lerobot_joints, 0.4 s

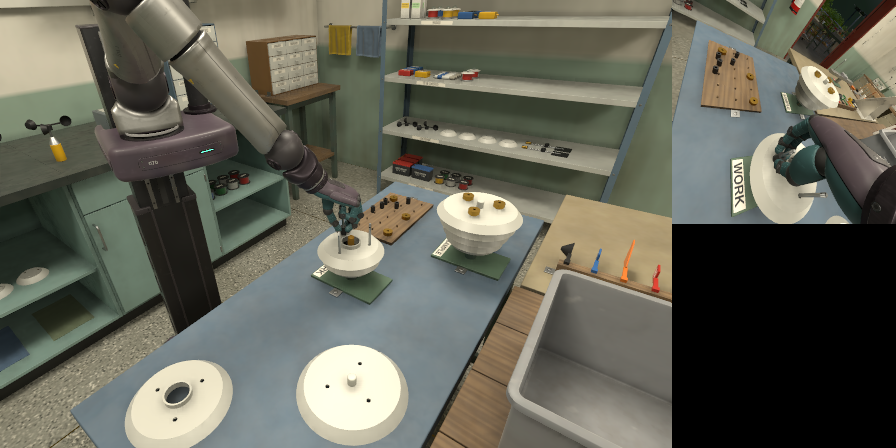R joints 7 58 40 114 -2 -6 -58, 419 283 126, 1 2 -100, 33 94 3, 5, tips 15 38 124, 23 58 125, 7 58 124, -10 42 56, -22 41 51. Torso joints 832. Base. Camera 1017 -152 577, -70 49 -51, 59 81 -3
{"j1.pos": 7.0, "j2.pos": 57.5, "j3.pos": 39.6, "j4.pos": 113.7, "j5.pos": -2.1, "j6.pos": -5.8, "j7.pos": -58.2, "grip.pos": 5, "thumb_x.pos": 14.9, "thumb_y.pos": 37.7, "thumb_z.pos": 123.7, "index_x.pos": 23.2, "index_y.pos": 58.1, "index_z.pos": 124.5, "middle_x.pos": 6.6, "middle_y.pos": 57.6, "middle_z.pos": 124.5, "ring_x.pos": -9.9, "ring_y.pos": 42.3, "ring_z.pos": 56.1, "little_x.pos": -21.6, "little_y.pos": 41.3, "little_z.pos": 51.1, "t1.pos": 832.1, "forward.pos": 0.0, "left.pos": 0.0, "turn_left.pos": 0.0}

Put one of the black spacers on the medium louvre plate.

{"j1.pos": 7.0, "j2.pos": 58.0, "j3.pos": 39.4, "j4.pos": 113.6, "j5.pos": -2.3, "j6.pos": -6.2, "j7.pos": -58.3, "grip.pos": 0, "thumb_x.pos": 15.3, "thumb_y.pos": 44.1, "thumb_z.pos": 121.8, "index_x.pos": 22.7, "index_y.pos": 54.2, "index_z.pos": 123.4, "middle_x.pos": 6.5, "middle_y.pos": 54.7, "middle_z.pos": 123.6, "ring_x.pos": -10.0, "ring_y.pos": 42.5, "ring_z.pos": 55.8, "little_x.pos": -20.9, "little_y.pos": 40.5, "little_z.pos": 51.8, "t1.pos": 832.1, "forward.pos": -0.1, "left.pos": 0.1, "turn_left.pos": 0.0}
